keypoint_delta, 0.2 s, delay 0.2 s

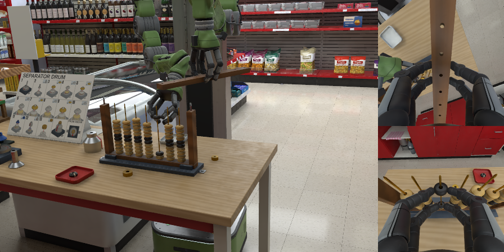R -119 399 1344, -31 64 -70, -91 0 40, 23, tips 18 -19 147, 18 20 146, -18 12 144, -18 -11 145. L 44 252 1297, 0 100 0, 59 0 -81, 27, tips 19 22 146, 18 -22 146, -18 -22 146, -18 22 146. Base. Camera 1372, -1 31 95, 100 5 0

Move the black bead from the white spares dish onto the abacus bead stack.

R501545503482501508518501492t500505499i497495499m500502501r500499501 L500499501491500511509500487t500477490i499533484m499531486r499469486 B500500500
